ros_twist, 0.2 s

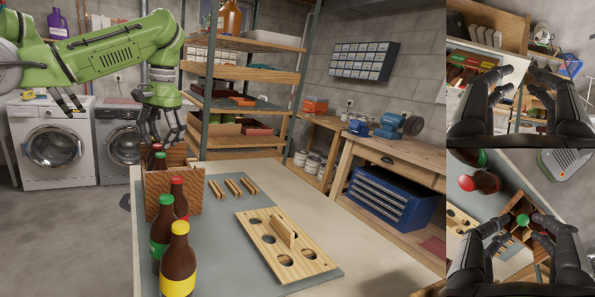R 580 -97 229, 0 0 -100, -70 71 0, 36, tips 18 -25 146, 18 27 147, -18 26 147, -18 -24 146. L 341 189 240, 44 0 -90, -21 97 -10, 23, tips 19 20 146, 18 -20 147, -18 -20 146, -18 20 146. Base. Camera 505 -670 431, 38 86 -34, 93 -36 11

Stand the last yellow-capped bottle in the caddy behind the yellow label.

right_twist: {linear: {x: 0.001, y: -0.099, z: 0.089}, angular: {x: 0.00, y: -0.02, z: 0.04}}
right_gripper: {position: 0.034}
right_thumb: {thumb_x: 0.000, thumb_y: 0.000, thumb_z: 0.000}
right_index: {index_x: 0.000, index_y: 0.000, index_z: 0.000}
right_middle: {middle_x: 0.000, middle_y: 0.000, middle_z: 0.000}
right_ring: {ring_x: 0.000, ring_y: 0.000, ring_z: 0.000}
left_twist: {linear: {x: 0.000, y: 0.002, z: 0.000}, angular: {x: 0.00, y: 0.00, z: 0.00}}
left_gripper: {position: 0.023}
left_thumb: {thumb_x: 0.000, thumb_y: 0.000, thumb_z: 0.000}
left_index: {index_x: 0.000, index_y: 0.000, index_z: 0.000}
left_middle: {middle_x: 0.000, middle_y: 0.000, middle_z: 0.000}
left_ring: {ring_x: 0.000, ring_y: 0.000, ring_z: 0.000}
cmd_vel: {linear: {x: 0.000, y: 0.000}, angular: {z: 0.00}}
